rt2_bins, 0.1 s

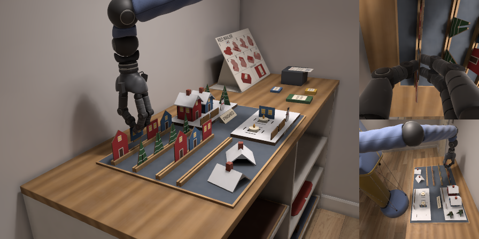R 920 48 96, -5 0 -100, -100 -5 5, 0, tips 0 -10 176, 15 9 177, -15 9 178. Base. Camera 197 791 513, 55 -75 -37, -81 -58 -4

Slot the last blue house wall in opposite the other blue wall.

0 124 122 141 128 128 135 255 128 128 128 128 128 128 128 128 128 128 128 128
